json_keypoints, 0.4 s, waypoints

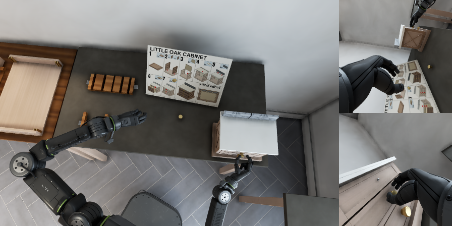R 612 -237 999, 91 41 1, 39 -88 26, 21, tips 19 26 102, 20 60 105, 6 60 105, -8 34 56, -18 33 50. L 518 267 1122, 71 1 -71, -36 86 -35, 28, tips 13 -19 104, 20 -59 105, 5 -60 106, -8 -34 55, -18 -33 50. Base. Camera 294 -5 2087, 29 16 -94, 49 -87 1
{"right": {"points": [502.3, -286.6, 997.6, 603.6, -219.2, 993.4, 619.8, -255.4, 1004.1], "thumb": [18.8, 26.3, 102.1], "index": [20.2, 60.0, 105.1], "middle": [5.6, 59.9, 105.4], "ring": [-8.3, 33.7, 55.6], "little": [-18.2, 32.6, 49.7]}, "left": {"points": [433.0, 265.8, 1207.0, 509.2, 287.3, 1113.7, 526.4, 245.8, 1130.5], "thumb": [12.6, -19.0, 104.4], "index": [19.7, -59.2, 105.1], "middle": [5.1, -59.8, 105.6], "ring": [-8.4, -34.2, 55.2], "little": [-18.2, -32.7, 49.9]}, "base": [0.0, 0.0, 0.000]}

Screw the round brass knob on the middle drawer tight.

{"right": {"points": [504.7, -280.8, 993.6, 603.5, -207.7, 986.9, 624.9, -255.7, 1001.2], "thumb": [12.2, 15.8, 104.5], "middle": [5.6, 60.1, 105.5], "ring": [-8.4, 34.0, 54.9], "little": [-17.7, 33.1, 49.3]}, "left": {"points": [435.1, 269.4, 1205.3, 511.2, 290.7, 1111.8, 528.4, 249.3, 1128.7], "thumb": [12.7, -18.3, 104.4], "middle": [5.1, -60.6, 105.6], "ring": [-8.5, -34.8, 55.0], "little": [-17.5, -32.8, 49.2]}, "base": [-0.2, 0.1, 0.001]}
